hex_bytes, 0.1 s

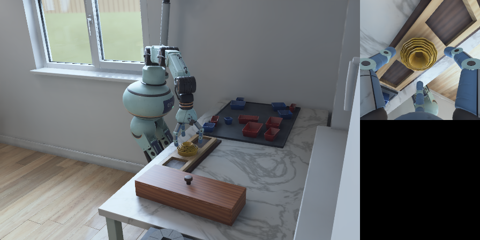R 7 608 1326, -2 100 0, -96 -2 28, 107, tips 0 -62 147, 54 31 147, -54 31 147. Base. Camera 700, -1 36 93, 100 4 0

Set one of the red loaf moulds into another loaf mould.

7E97DF7FE8018017D63468007C880083881E8007C881E800800800800
